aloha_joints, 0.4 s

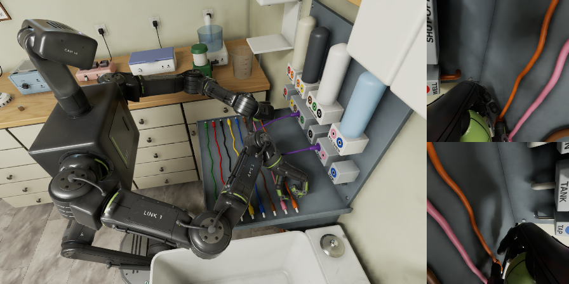R joints 74 24 -78 85 26 -100 38, 595 -200 9, -5 -62 -78, 100 0 -6, 6, tips 18 32 106, 18 63 107, 6 44 74, -10 40 66, -22 39 59. L joints 73 23 -76 84 26 -101 35, 593 195 10, -6 62 -78, -100 2 9, 6, tips 17 -32 106, 18 -62 108, 6 -44 74, -10 -40 66, -22 -39 59. Torso joints 404. Base. Camera 363 -544 676, 2 70 -72, 99 -12 -9
[1.281, 0.406, -1.327, 1.471, 0.462, -1.754, 0.616, 0.06, 0.017, -0.032, 0.106, 0.018, -0.062, 0.108, 0.006, -0.044, 0.074, -0.010, -0.040, 0.066, -0.022, -0.039, 0.059, 1.289, 0.421, -1.354, 1.479, 0.456, -1.744, 0.663, 0.06, 0.018, 0.032, 0.106, 0.018, 0.063, 0.107, 0.006, 0.044, 0.074, -0.010, 0.040, 0.066, -0.022, 0.039, 0.059, 0.404, 0.000, 0.000, 0.000]

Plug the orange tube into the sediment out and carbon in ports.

[1.267, 0.406, -1.331, 1.467, 0.452, -1.738, 0.622, 0.07, 0.017, -0.032, 0.106, 0.018, -0.062, 0.107, 0.006, -0.044, 0.074, -0.010, -0.040, 0.065, -0.021, -0.039, 0.060, 1.292, 0.423, -1.383, 1.472, 0.462, -1.722, 0.683, 0.06, 0.018, 0.032, 0.106, 0.018, 0.062, 0.107, 0.006, 0.044, 0.074, -0.010, 0.040, 0.065, -0.021, 0.039, 0.059, 0.404, 0.000, 0.000, 0.000]
